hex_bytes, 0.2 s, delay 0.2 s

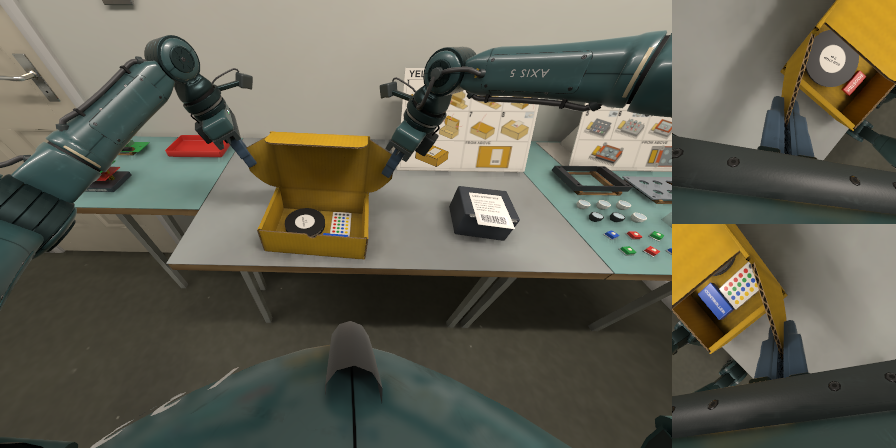R 117 301 461, -28 95 17, 51 -1 86, 3. L -196 293 489, 32 94 14, 37 1 -93, 3. Base. Head 3 46. Camera 1262, 0 72 70, 100 0 0

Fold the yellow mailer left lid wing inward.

80677380370F831A1FF648058908048E78185E1F62800800800800800
